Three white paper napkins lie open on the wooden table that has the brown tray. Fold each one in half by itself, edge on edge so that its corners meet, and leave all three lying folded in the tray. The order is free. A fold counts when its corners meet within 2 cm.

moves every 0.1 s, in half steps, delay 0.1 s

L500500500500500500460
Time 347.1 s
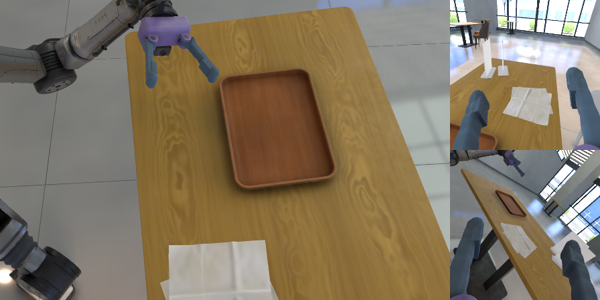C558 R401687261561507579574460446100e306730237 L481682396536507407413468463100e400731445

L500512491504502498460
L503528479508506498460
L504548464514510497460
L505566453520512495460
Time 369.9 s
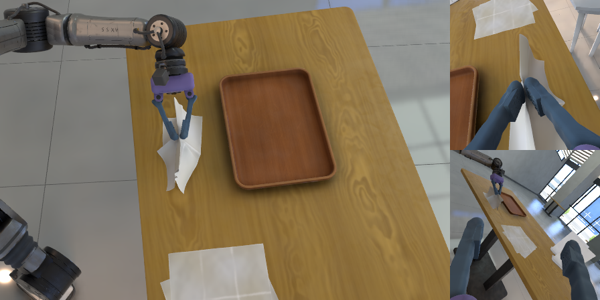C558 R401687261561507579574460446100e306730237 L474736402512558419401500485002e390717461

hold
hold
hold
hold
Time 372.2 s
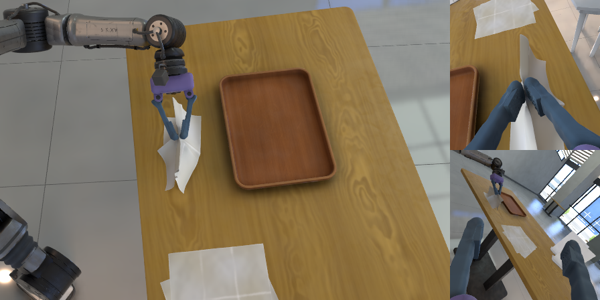C558 R401687261561507579574460446100e306730237 L474736402513558419401500484002e389718461

hold
hold
hold
hold
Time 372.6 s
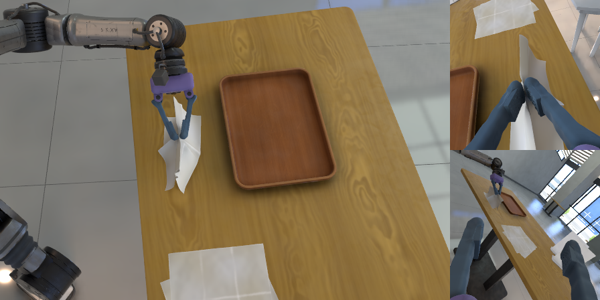C558 R401687261561507579574460446100e306730237 L474736402513558419401500484002e389718461

hold
hold
hold
hold
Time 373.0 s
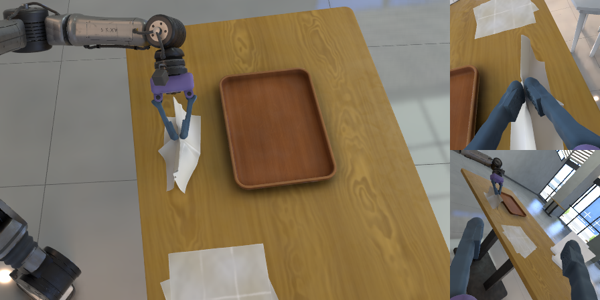C558 R401687261561507579574460446100e306730237 L474736402513558419401500484002e389718461

hold
hold
hold
hold
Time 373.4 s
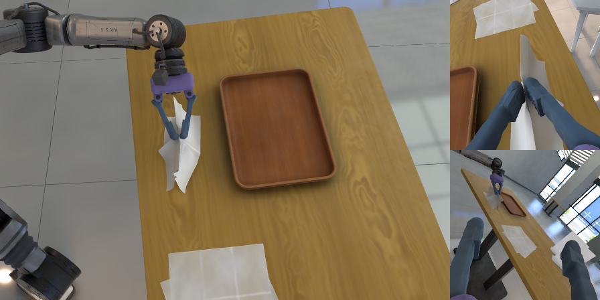C558 R401687261561507579574460446100e306730237 L474736402513558419401500484002e389718461

hold
hold
hold
hold
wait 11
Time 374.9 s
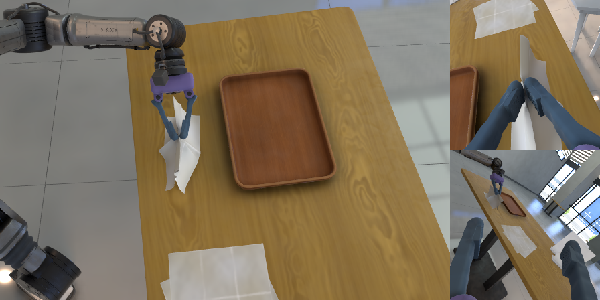C558 R401687261561507579574460446100e306730237 L474736402513558419401500484002e389718461

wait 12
L508486503502500499500
L514470506504500500500
L517462507507500501500
L520460508508500503500
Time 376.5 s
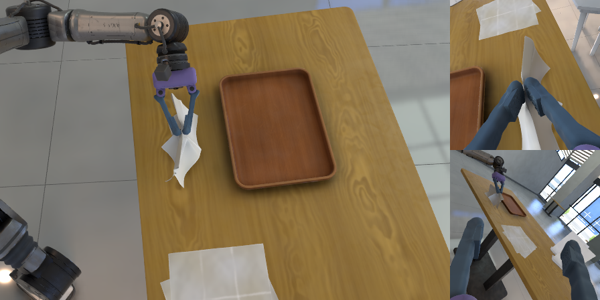C558 R401687261561507579574460446100e306730237 L476732403513560421401500484002e391716462

L519464506507500501500
L513472504506500499500
L508486503
L503496501
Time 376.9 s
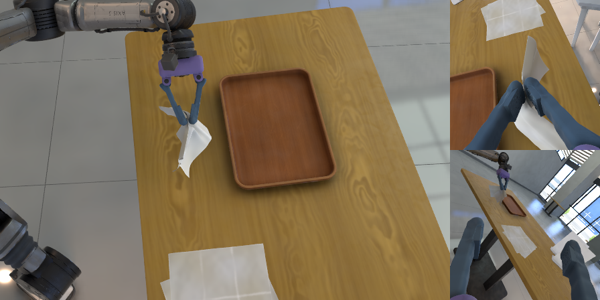C558 R401687261561507579574460446100e306730237 L479725404512564424401501484002e397711464

hold
hold
hold
hold
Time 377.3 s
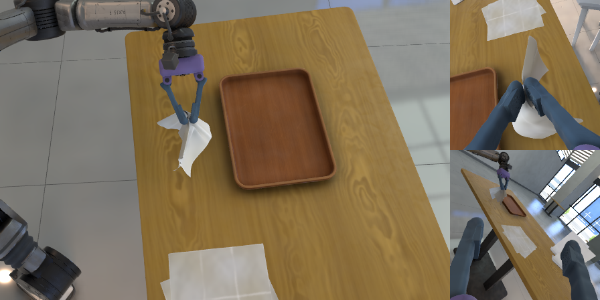C558 R401687261561507579574460446100e306730237 L480725404512564424401501484002e397711464

hold
hold
hold
hold
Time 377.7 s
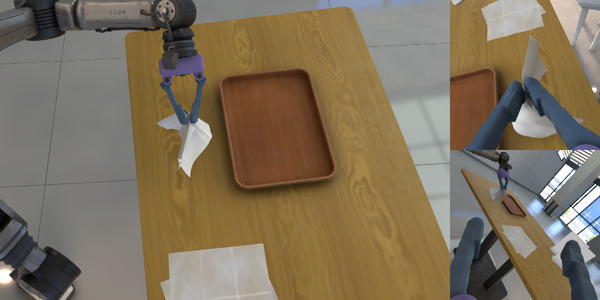C558 R401687261561507579574460446100e306730237 L480725404512564424401501484002e397711464

hold
hold
hold
hold
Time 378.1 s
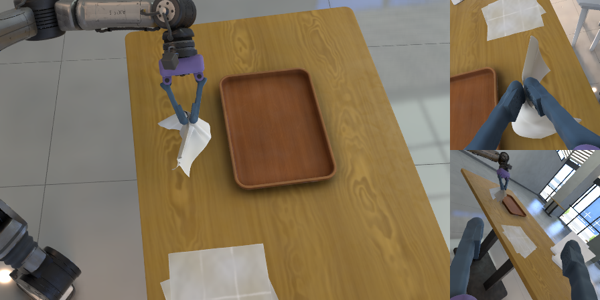C558 R401687261561507579574460446100e306730237 L480725404512564424401501484002e397711464

hold
hold
hold
hold
hold
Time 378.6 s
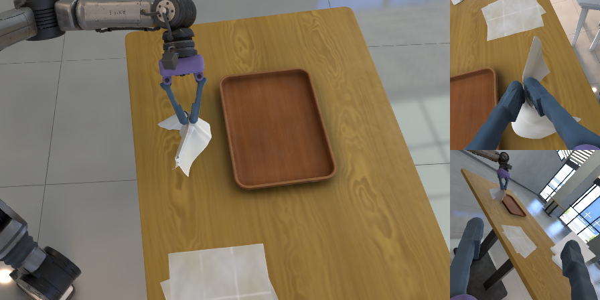C558 R401687261561507579574460446100e306730237 L480725404512564424401501484002e397711464

hold
hold
hold
hold
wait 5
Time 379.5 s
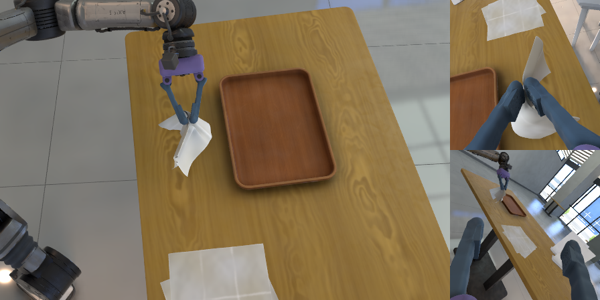C558 R401687261561507579574460446100e306730237 L480725404512564424401501484002e397711464

hold
hold
hold
hold
hold
